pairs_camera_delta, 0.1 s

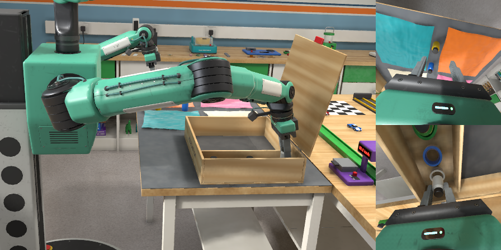R 315 91 1464, 17 92 35, -11 -34 94, 29. L -153 -211 2068, 17 93 34, -12 -32 94, 61. Base. Camera 628, 5 -94 -33

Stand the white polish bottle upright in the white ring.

R: position x=+0 y=+7 z=+2 rotation rx=-0.1 ry=+0.0 rz=+0.0 grip=-3 | L: position x=+0 y=+0 z=+0 | base forward=+0 left=+0 turn_left=+0.0
